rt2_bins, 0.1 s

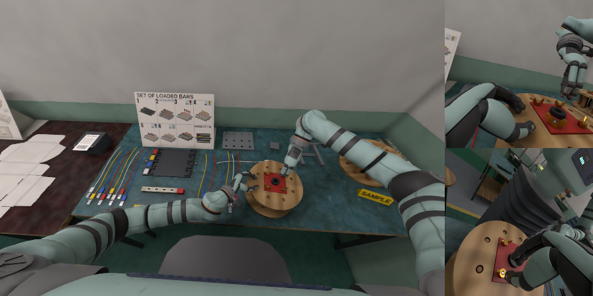R 399 -229 157, 0 1 -100, -81 59 0, 18, tips 13 25 104, 20 55 105, 6 55 105. L 363 -109 117, 13 -89 -44, -98 -6 -18, 23, tips 16 -25 103, 20 -60 105, 8 -61 105. Base. Head 3 49. Camera 77 5 663, 65 3 -76, 5 -100 0

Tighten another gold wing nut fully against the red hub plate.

0 128 128 127 128 128 130 190 128 128 128 128 128 128 128 128 128 128 128 128 128 128 128 166 128 128 128 128 128 128 128 128 128 128 128 128 128 128
